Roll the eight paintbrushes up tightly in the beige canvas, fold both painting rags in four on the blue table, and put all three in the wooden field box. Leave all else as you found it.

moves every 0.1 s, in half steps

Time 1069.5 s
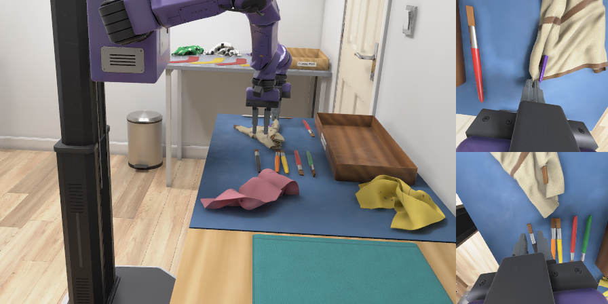C519 R527604599499600498600501495023e511500535 L545614670500599489400500505003e497495698

R502510551
R502510538
R501508526502500499500
R501504513
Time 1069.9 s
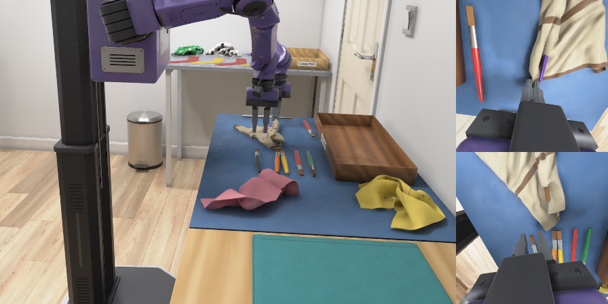C519 R527606608500600499600500496023e512503542 L545614670500599489400500505003e497495698

hold
R500500500502500499500
hold
hold
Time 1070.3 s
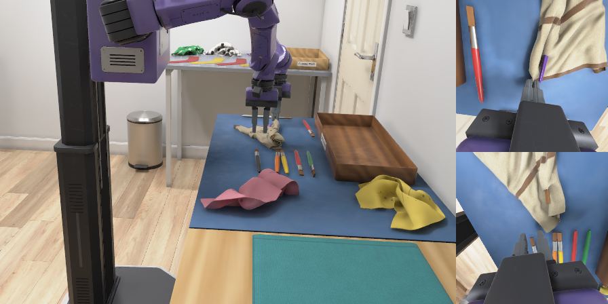C519 R527606609500600500600500496023e512503542 L545614670500599489400500505003e497495698

hold
hold
hold
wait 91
R507500502500498500500
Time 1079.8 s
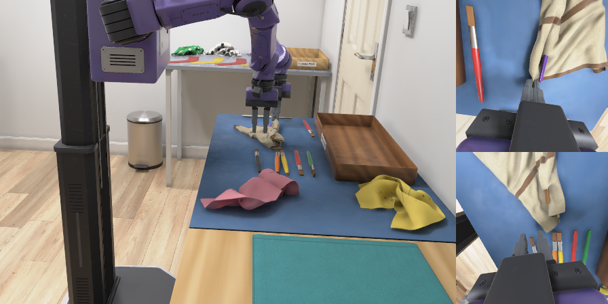C519 R527606609500600500600500496023e512503542 L545614670500599489400500505003e497495698

R518502506500496500500
R532502509500494497500e504518505
R545504512500490497500e505526506
R552504513500488497500e505528512
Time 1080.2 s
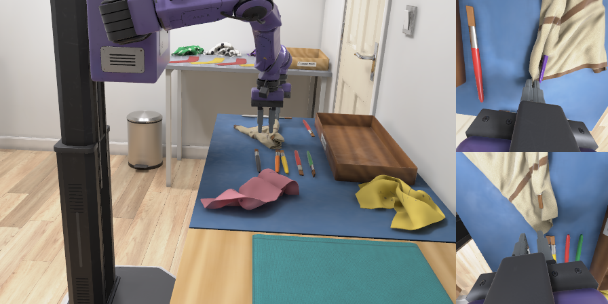C519 R533607611501600500600499500023e512505543 L545614670500599489400500505003e497495698

R554506514499488496500e503528513
R553504515499488496500
R554504514499488496500
R556504515500488494500
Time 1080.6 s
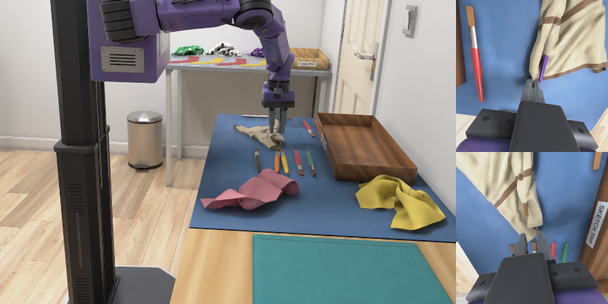C519 R542608613503600499600497507023e513510545 L545614670500599489400500505003e497495698

R553504515500488494500
R545504512
R533502508500494497500
R520502504
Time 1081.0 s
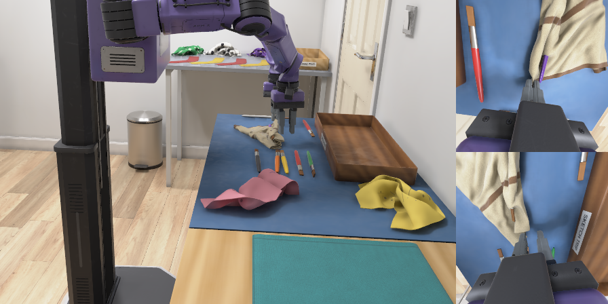C519 R549608615505600500599495512023e513514549 L545614670500599489400500505003e497495698

hold
R503500500
hold
hold
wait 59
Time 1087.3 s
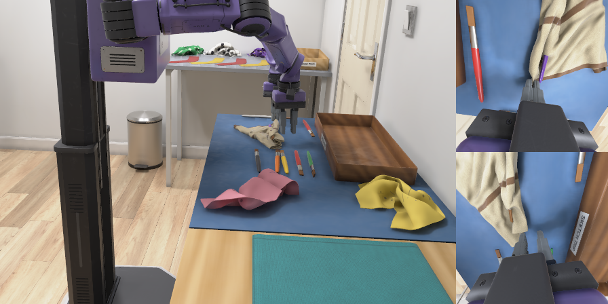C519 R550608615506600500599495512023e513515549 L545614670500599489400500505003e497495698

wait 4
R491500505500502500503
R482500510500506500500
R472500516501510502500
R467502520501512502500
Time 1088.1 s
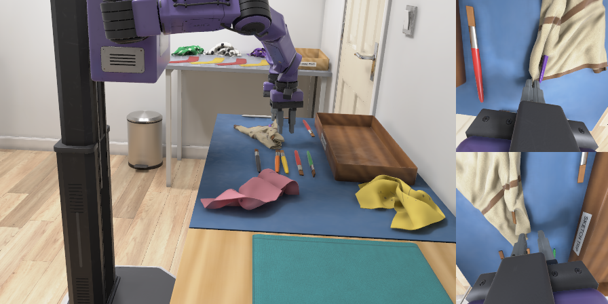C519 R548608617505600500599495510026e512514550 L545614670500599489400500505003e497495698

R464502523500514503500e496496514
R462502523500514503500e498500513
R466500519501512502500e498496507
R472500516501510502500
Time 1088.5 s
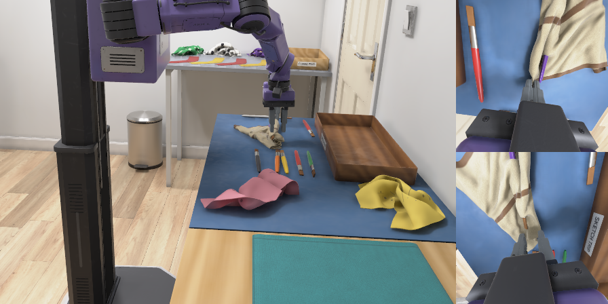C519 R542609620504600500600496502026e512513552 L545614670500599489400500505003e497495698

R482500510
hold
hold
hold
hold
